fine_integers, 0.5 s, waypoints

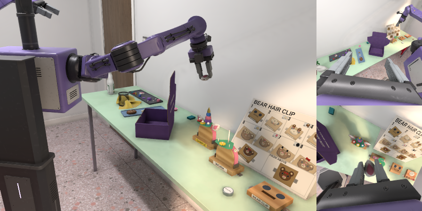R 179 -724 393, 20 -26 -94, -26 -94 20, 31. L 435 107 638, 17 -87 -47, -98 -12 -15, 94. Base. Camera -940 -698 647, 93 15 -34, 16 -99 0
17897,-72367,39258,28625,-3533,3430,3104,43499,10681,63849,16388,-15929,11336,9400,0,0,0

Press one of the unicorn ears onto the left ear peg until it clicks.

18386,-72149,39370,28595,-3513,3320,0,43732,11046,63764,16383,-15894,11324,9400,-5237,245,-901
